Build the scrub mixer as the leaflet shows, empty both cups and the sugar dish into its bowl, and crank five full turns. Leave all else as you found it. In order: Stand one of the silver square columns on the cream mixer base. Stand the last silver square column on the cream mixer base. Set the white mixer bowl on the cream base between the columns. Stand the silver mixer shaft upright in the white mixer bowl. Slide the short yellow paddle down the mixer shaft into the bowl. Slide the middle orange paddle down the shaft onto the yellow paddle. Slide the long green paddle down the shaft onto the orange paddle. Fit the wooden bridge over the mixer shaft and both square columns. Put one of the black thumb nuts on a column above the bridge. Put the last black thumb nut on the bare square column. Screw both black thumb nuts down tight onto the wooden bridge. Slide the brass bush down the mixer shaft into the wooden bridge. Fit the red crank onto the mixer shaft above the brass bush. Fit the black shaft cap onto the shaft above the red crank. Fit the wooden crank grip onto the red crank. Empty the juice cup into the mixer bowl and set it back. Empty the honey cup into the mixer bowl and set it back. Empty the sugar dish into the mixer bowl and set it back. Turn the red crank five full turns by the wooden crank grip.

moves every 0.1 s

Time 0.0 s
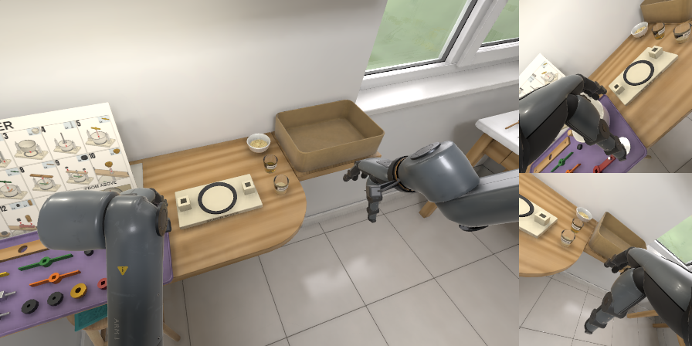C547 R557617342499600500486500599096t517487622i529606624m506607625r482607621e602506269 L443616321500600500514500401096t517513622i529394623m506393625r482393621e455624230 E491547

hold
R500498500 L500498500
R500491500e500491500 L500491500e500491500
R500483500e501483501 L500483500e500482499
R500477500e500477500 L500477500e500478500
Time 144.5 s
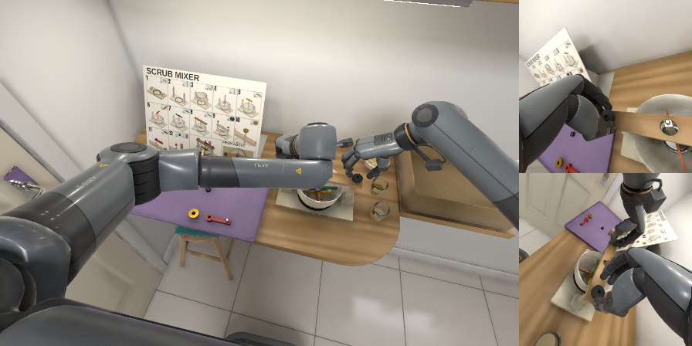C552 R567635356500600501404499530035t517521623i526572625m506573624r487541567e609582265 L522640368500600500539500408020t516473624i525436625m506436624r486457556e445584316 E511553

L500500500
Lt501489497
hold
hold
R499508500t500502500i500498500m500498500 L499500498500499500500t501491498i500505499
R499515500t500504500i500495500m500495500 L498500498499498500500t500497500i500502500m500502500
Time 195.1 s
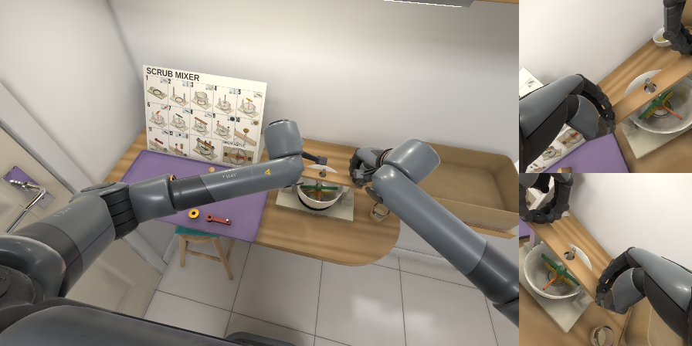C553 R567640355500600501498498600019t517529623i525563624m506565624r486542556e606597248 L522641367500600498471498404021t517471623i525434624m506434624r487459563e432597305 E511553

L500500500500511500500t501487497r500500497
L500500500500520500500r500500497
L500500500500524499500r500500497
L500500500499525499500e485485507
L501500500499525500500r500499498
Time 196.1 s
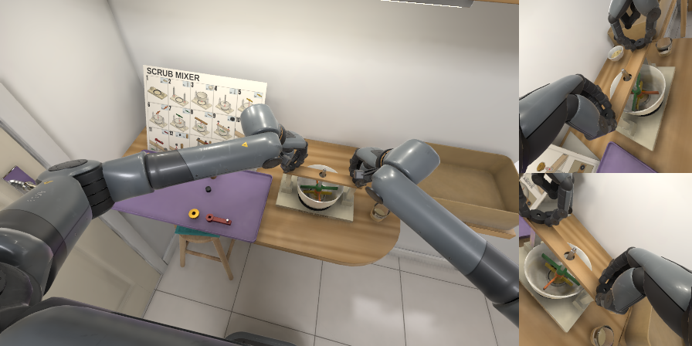C553 R567640355500600501498499600019t517529623i525563624m506566624r486542556e606597248 L522640368501600498420499441019t520470623i525434624m506435623r487458557e424587310 E511553

L501500500501494500500
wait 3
Rt500508498i500497499m500494498 L501500500t498492498i500504499m500502499
Rt500501500i500499500m500499500 Lt500499500i500501500m500501500
Rt500499500i500501500m500501500 Lt500501500i500499500m500499500
Rt500499500i500501500m500501500 Lt500501500i500498500m500498500
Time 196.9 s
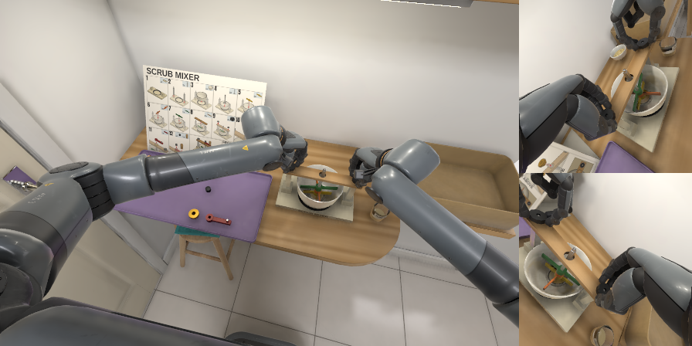C553 R567640355500600501498499600022t517527623i525564624m506567625r486542556e606597248 L522640367501600499423500436022t520472623i525433624m506434623r486458557e424589309 E511553

Rt500498500i500502500m500502500 Lt499502500i500498500m500497500
Rt500498500i500502500m500502500 Li500497500m500497500
Rt500496500i500504500m500504500 Lt500504500i500497500m500496500
Rt500498500m500503500 Lt500503500m500498500
hold
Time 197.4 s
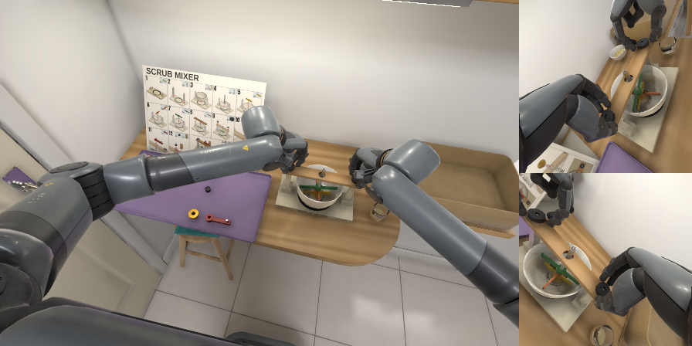C553 R567640355500600501498499600029t517524623i526569624m506571625r486542556e605597248 L522641367501600499423500436030t519476623i526429624m506430623r486458557e423589309 E511553

Rt500499500i500502500r500499504 Lt499502500i500499500m500499500r500501504
R499496500500499500500t500497500i500504500m500502499r500498506 L498496500t498503500i500498500m500498501r500501505
R501487498500498500500r500498507 L497486499r500501505
R506480493500495500500t500495501i500504500m500503500r500499506 L490479497t499504500i500497500m500496501r500501505
R514481484500490500500t500491500i501508500m500508500r500500504 L474481492r500501505
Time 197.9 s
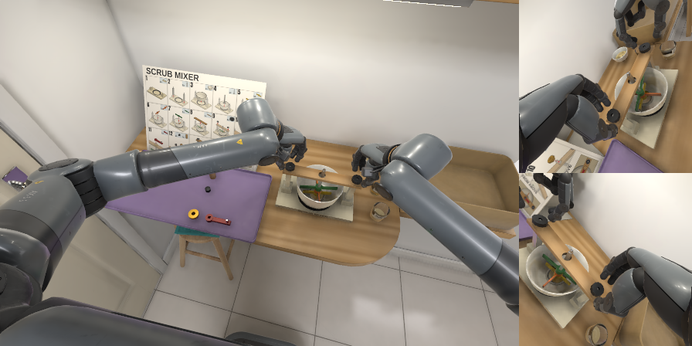C553 R568635354500600501494499600036t517521623i526573625m506573624r487540564e608595247 L520635367501600499423500436035t517479623i526427624m506427624r487459563e421587309 E511553

R521484476500485500500t500487500i501513500m500513500 L460490487
R522487473499483500500t500489500r500500501 L454504484
R522489473499483500500m500506500r500500501 L453514484
R522491474499483500500 L454519486500500500500
R522492475499483501500 L455520487
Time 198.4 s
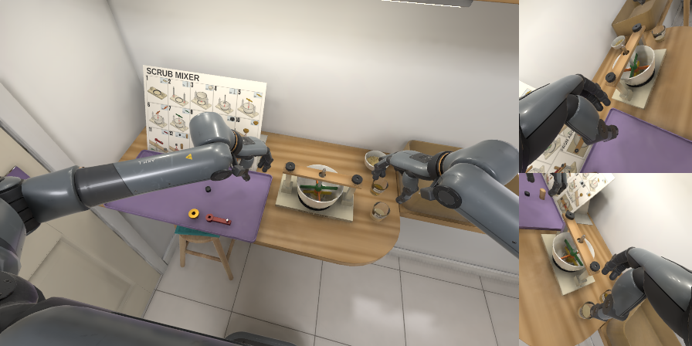C553 R581628339500600501462499592062t516508624i527586625m506586624r487540567e620580233 L493639359501600500423501436039t517481623i526425624m506425625r487460567e400583298 E511553

R523492475499483501500 L455520486
R523492475500483500500 L454520486500500500500
R522495475500483500500 L454520485
R518501479499486500500 L454520485500500499500
R510508488499492500500 L455519486e479477478
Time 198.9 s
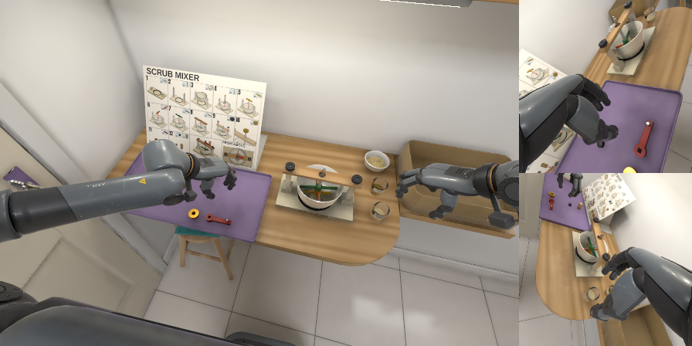C552 R591626327500600501437499578062t516507624i527586625m506586624r487540567e625565223 L468649352502600501423502436039t517481623i526425624m506425625r487460567e385575283 E511553

R504510496 L455520487500499500500e483478480
R501507500 L455521487e486478482
R500502501500500500500 L460519488500500500500
L475517492
L490513496
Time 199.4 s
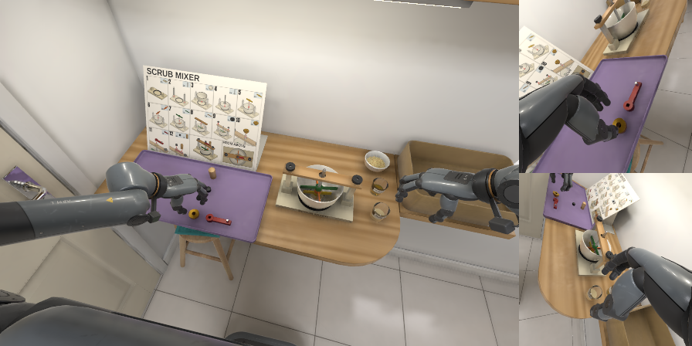C553 R592629326500600501436499577062t516507624i527586625m506586624r487540567e625566222 L450660346502600502423503436039t517481623i526425624m506425625r487460567e378566275 E511553

L497507499
hold
hold
hold
hold
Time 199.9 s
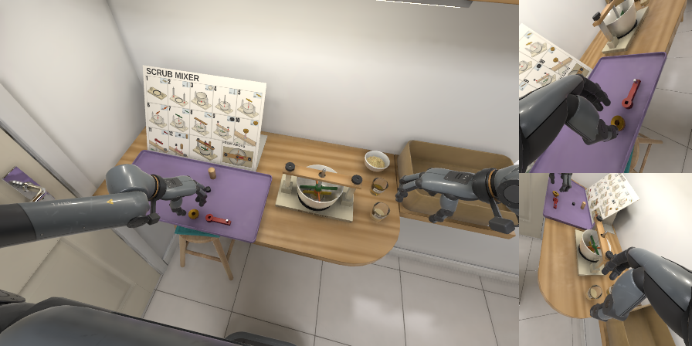C553 R592629326500600501436499577062t516507624i527586625m506586624r487540567e624566222 L449661346502600501423502436039t517481623i526425624m506425625r487460567e378567274 E511553

L500508499501500500500
L499516499
L499519500501499499500
L499518500
L499514500501500500500
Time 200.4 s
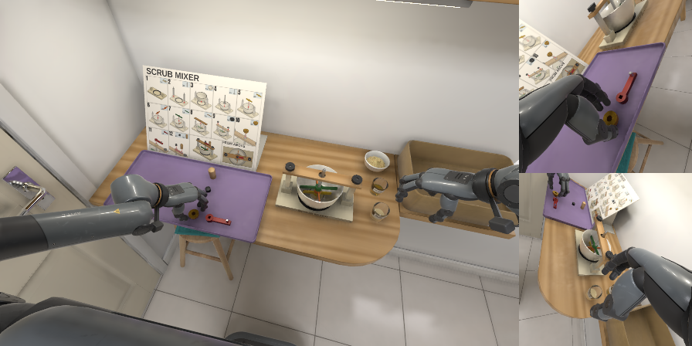C553 R592629326500600501436499577062t516507624i527586625m506586624r487540567e625566222 L449669346502600503424504435039t517481623i526425624m506425625r487460567e380573273 E511553

L500509500
hold
L500501500
hold
Lt500495500i500504500m500505500
hold
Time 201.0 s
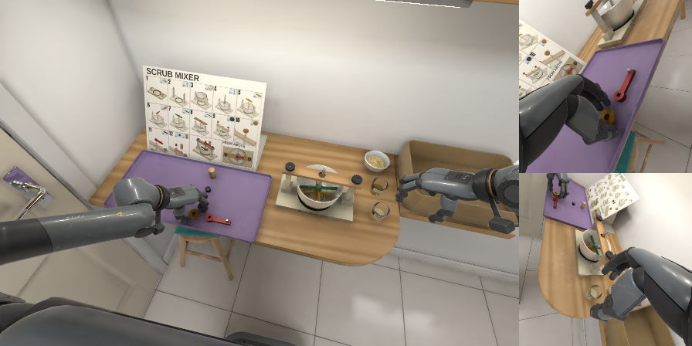C553 R592629326500600501436499577062t516507624i527586625m506586624r487540567e624566222 L449671346502600503424504436038t517480623i526426624m506426625r487460567e380575273 E511553

Li500504500m500505500
Lt500496500i500504500m500505500
Li500504500m500505500
Lt499497500i500504500m500505500
Lt499502500i500504500m500500499
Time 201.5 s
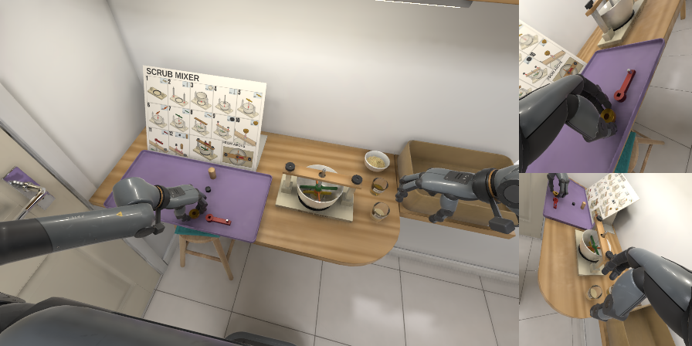C553 R592629326500600501436499577062t516507624i527586625m506586624r487540567e624566222 L449671346502600503424504436027t517476624i525432624m506433625r487460567e380575273 E511553

Lt500499500i500499500m500501499
Lt501494499i500501500m500503499r500500499
Lt501488498i500502499m500506499r500500497
Lt501488497i500505499
Li500505499m500507498r500500497
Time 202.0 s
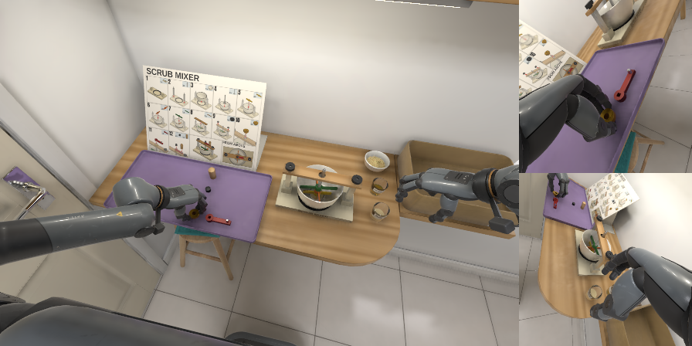C553 R592629326500600501436499577062t516507624i527586625m506586624r487540567e625566222 L449671346502600503424504436025t517474623i525433624m506433625r487460564e380575273 E511553

Lt501489498i500505499r500500497
Li500506499r500500497
Lr500500497
Lt500488497m500507497r500500497
hold
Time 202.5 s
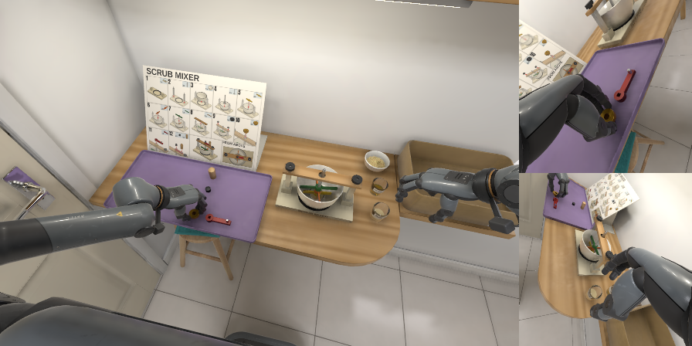C553 R592629326500600501436499577062t516507624i527586625m506586624r487540567e625566222 L449671346502600503424504436024t517475624i525434625m506434625r487460560e380575273 E511553

L501494500t500487497r500499498
L503483500t501487497m500507498
L512473502500498500500
L526468504500495500500r500499499
L538469507500494500500
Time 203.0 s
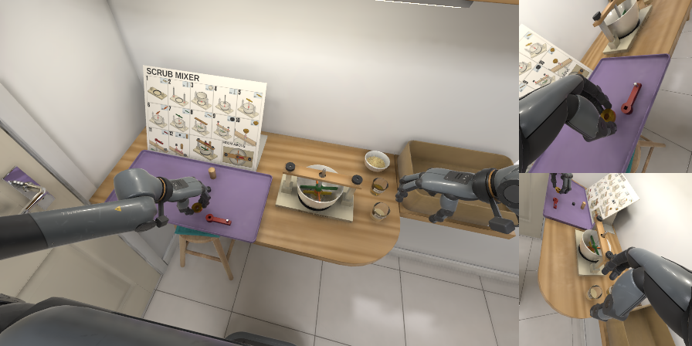C553 R592629326500600501436499577062t516507624i527586625m506586624r487540567e625566222 L455660347502600503426504433024t517474624i525434625m506434625r487458558e380573272 E511553

L546473508500493500500
L549476509500492500500
R500500500 L548478509500492500500
L548478508500493500500
L548478507500493500500
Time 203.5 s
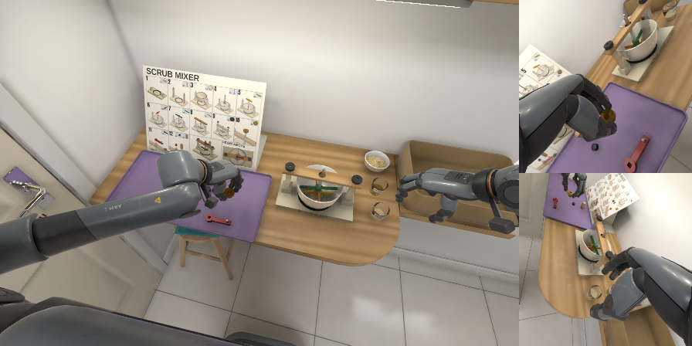C553 R592629326500600501436499577062t516507624i527586625m506586624r487540567e625566222 L477649350502600503435503424024t517474624i525434625m506434625r487458557e390589279 E511553

L549478508501493500500
L549479508501493500500
L549479508500492500500e541515528
L548480508500492500500e543511529
L549480508500492500500e546509527
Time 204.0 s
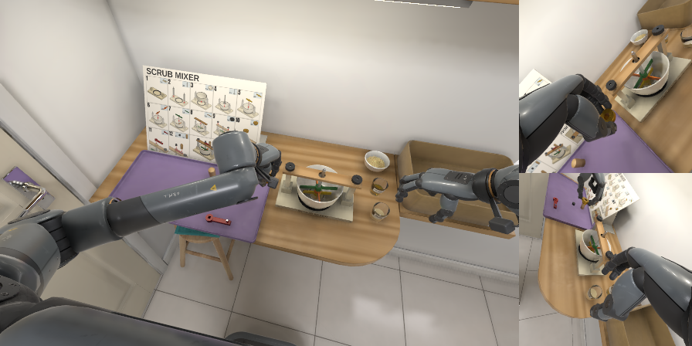C553 R592629326500600501436499577062t516507624i527586625m506586624r487540567e625566222 L507636355501600503448503415024t517474624i525434625m506434625r487458557e412599293 E511553

L550482508500492500500e549506524
L550483508500493500500e551501522
L550484508501493500500e551497519
L550488508501492499500e552495516
L549493508500492499500e552493512
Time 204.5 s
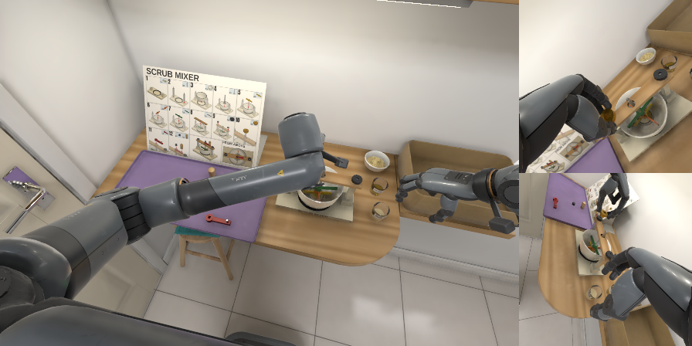C553 R592629326500600501436499577062t516507624i527586625m506586624r487540567e624566222 L534628359501600502461502408024t517474624i525434625m506434625r487458557e440599305 E511553

L539500506500494500500e541493507
L521508503501497500500
L506510501
hold
L498501500500500499500
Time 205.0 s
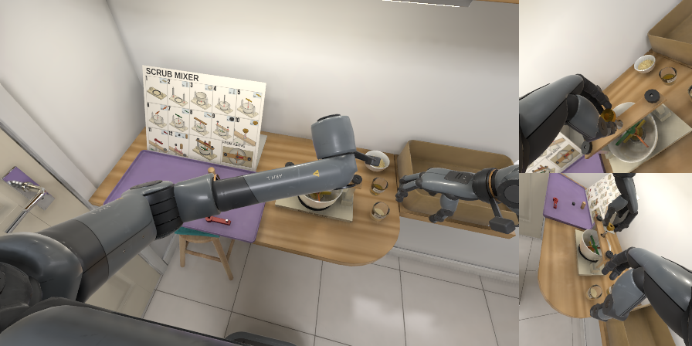C553 R592629326500600501436499577062t516507624i527586625m506586624r487540567e624566222 L545630361501600502466502406024t517474624i525434625m506434625r487458557e452598306 E511553

L499500500
hold
L500500500
L499501500
L499502501501500501500
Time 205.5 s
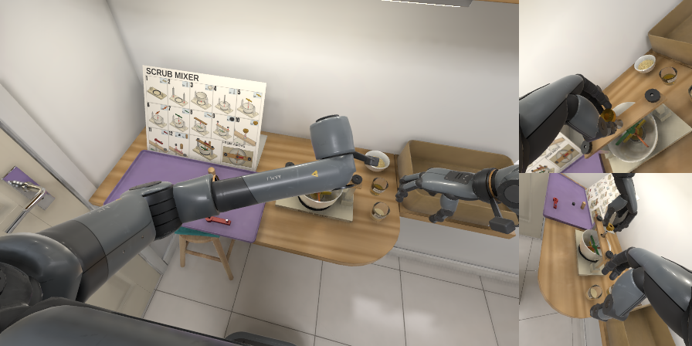C553 R592629326500600501436499577062t516507624i527586625m506586624r487540567e624566222 L545631361501600502466502406024t517474624i525434625m506434625r487458557e451598306 E511553

L499504501501499502500
L500505501
L500505500
L500505500
L499505500
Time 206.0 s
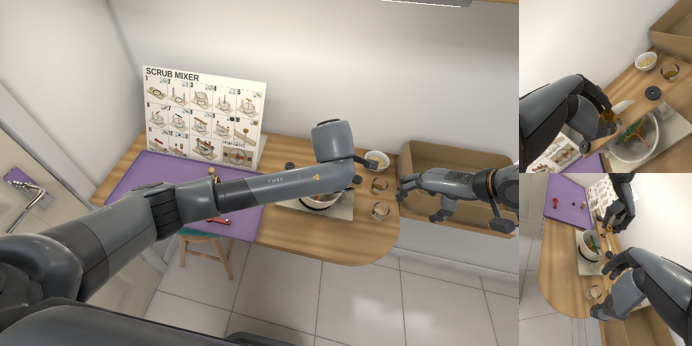C553 R592629326500600501436499577062t516507624i527586625m506586624r487540567e624566222 L545633362499600503467502406024t517474624i525434625m506434625r487458557e452598306 E511553

L499505500
L499505500
L500505500
L500505500
L499506500
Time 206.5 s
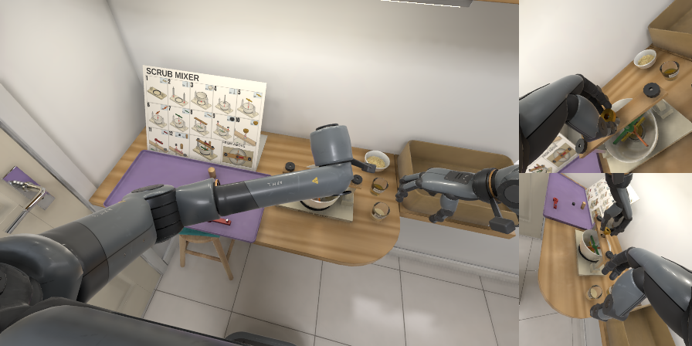C553 R592629326500600501436499577062t516507624i527586625m506586624r487540567e624566222 L545636362499600503467502406024t517474624i525434625m506434625r487458557e452599305 E511553

L499505499
L499505499
L499505500
L499505500
L499505500
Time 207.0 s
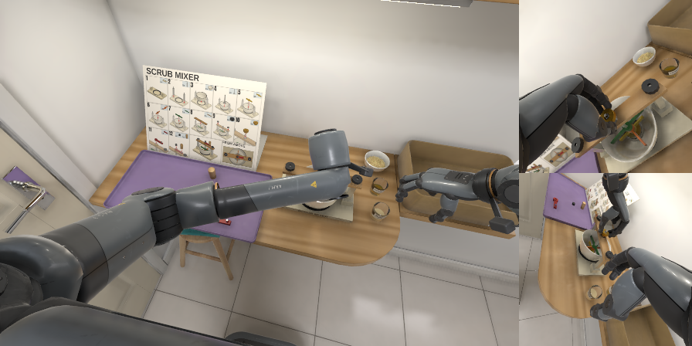C553 R592629326500600501436499577062t516507624i527586625m506586624r487540567e624566222 L544639362499600503467503406024t517474624i525434625m506434625r487458557e452600304 E511553

L499505500
L500505500
L500505500
L500506500
L500505499
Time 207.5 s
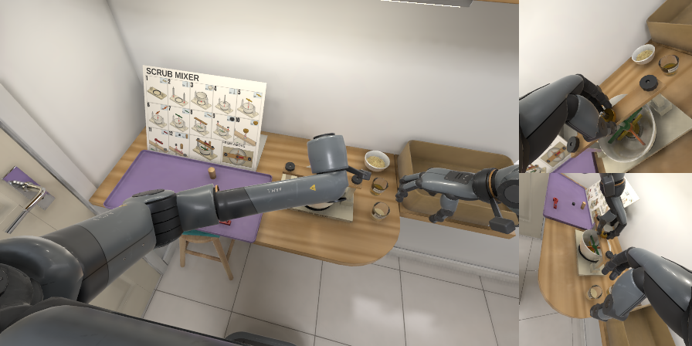C553 R592629326500600501436499577062t516507624i527586625m506586624r487540567e624566222 L544642362499600503467502406024t517474624i525434625m506434625r487458557e452600303 E511553

L499503499
L499500500
hold
L500500500
hold
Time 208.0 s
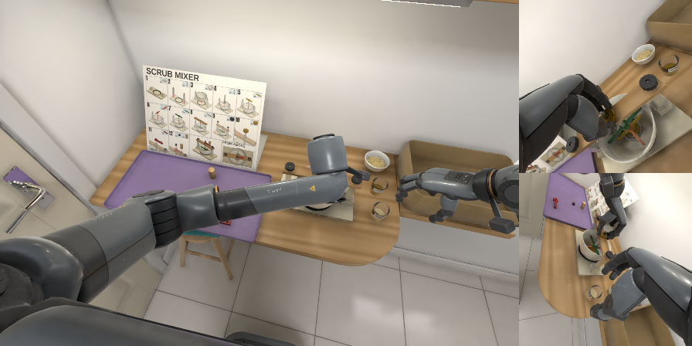C553 R592629326500600501436499577062t516507624i527586625m506586624r487540567e624566222 L544642362500600503467503406024t517474624i525434625m506434625r487458557e452601303 E511553

hold
hold
Lt500493499i500503499m500504499
Lt500499500i500501500m500501500
Lt500501500i500499500m500499500
Lt500501500i500498500m500498500
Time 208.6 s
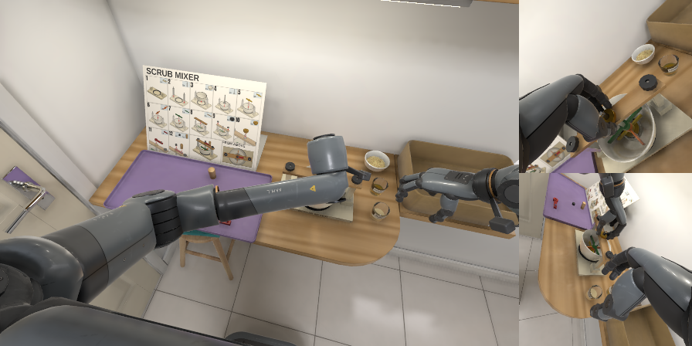C553 R592629326500600501436499577062t516507624i527586625m506586624r487540567e624566222 L544642362499600503467503406027t517476624i525433625m506432625r487458557e452601303 E511553

L499500500t500502500i500497500m500498500
Lt500502500i500497500m500497500
Lt500503500i500496500m500497500
Lt500502500i500498500
Lt500501500m500498500r500501504
